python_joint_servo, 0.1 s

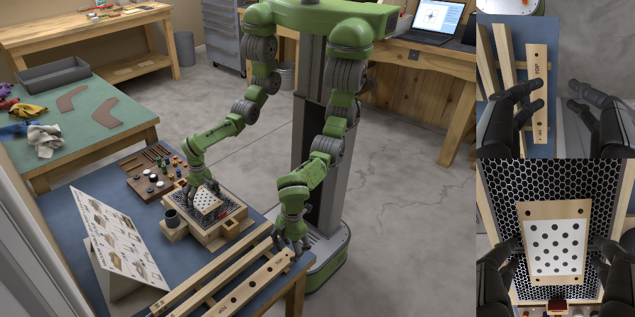R joints -11 -15 68 45 41 -120 52, 493 -120 747, 0 0 -100, 100 -1 0, 112, tips 19 -64 147, 18 64 147, -18 65 147, -18 -68 147. L joints 18 -13 68 56 56 -142 -52, 479 330 820, 0 0 -100, 0 100 0, 36, tips 18 26 146, 18 -26 146, -18 -25 147, -18 26 147. Torso joints 646. Base. Camera 990 748 1663, -50 -63 -60, -75 66 -6
right.servo_j([-0.185, -0.269, 1.178, 0.793, 0.716, -2.095, 0.914])
right.gripper.move(0.112)
right.move_thumb(0.019, -0.064, 0.147)
right.move_index(0.018, 0.064, 0.147)
right.move_middle(-0.018, 0.065, 0.147)
right.move_ring(-0.018, -0.068, 0.147)
left.servo_j([0.322, -0.230, 1.181, 0.973, 0.973, -2.485, -0.916])
left.gripper.move(0.036)
left.move_thumb(0.018, 0.026, 0.146)
left.move_index(0.018, -0.026, 0.146)
left.move_middle(-0.018, -0.025, 0.147)
left.move_ring(-0.018, 0.026, 0.147)
torso.move(0.646)
base.move(0.000, 0.000, 0.000)

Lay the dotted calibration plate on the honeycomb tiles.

right.servo_j([-0.183, -0.281, 1.211, 0.794, 0.735, -2.127, 0.931])
right.move_thumb(0.019, -0.064, 0.146)
right.move_index(0.018, 0.065, 0.147)
right.move_middle(-0.018, 0.064, 0.147)
right.move_ring(-0.018, -0.064, 0.147)
left.move_middle(-0.018, -0.026, 0.147)
